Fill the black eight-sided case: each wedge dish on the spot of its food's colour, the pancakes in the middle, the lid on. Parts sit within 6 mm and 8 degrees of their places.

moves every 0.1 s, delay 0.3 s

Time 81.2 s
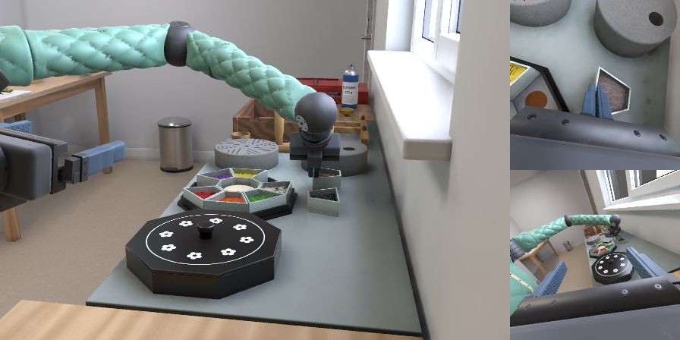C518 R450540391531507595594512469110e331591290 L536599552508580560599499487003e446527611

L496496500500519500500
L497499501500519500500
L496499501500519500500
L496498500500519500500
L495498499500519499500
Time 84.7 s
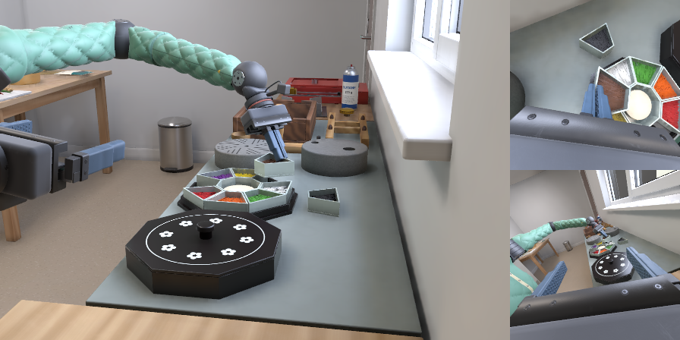C518 R450540392531507595594512469110e331591291 L516593548534580451418501443003e398529652

hold
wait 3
L499498498
hold
hold
hold
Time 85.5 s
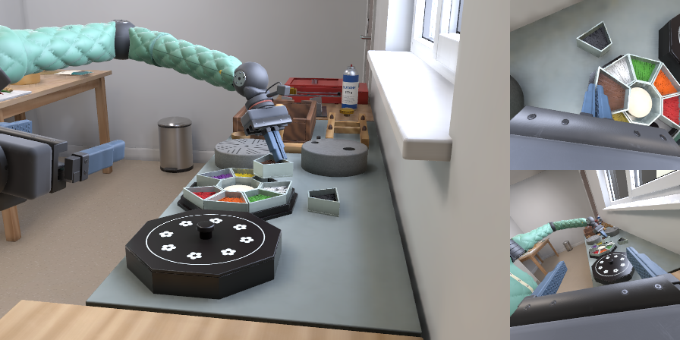C518 R450540392531507595594512469110e331591291 L516593548534580450417501444003e399529652

L498503499
L498509499499500500500
L497511498e507500496
L496511498
L497510498
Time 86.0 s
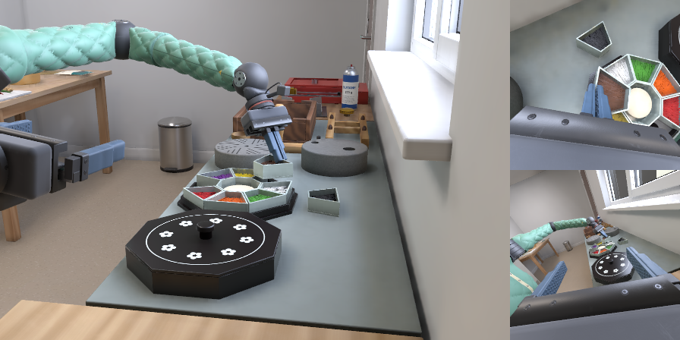C518 R450540392531507595594512469110e331591291 L516595548534580450417500444003e399530652

L498511499
L499509500
L500508500
L500504500
hold
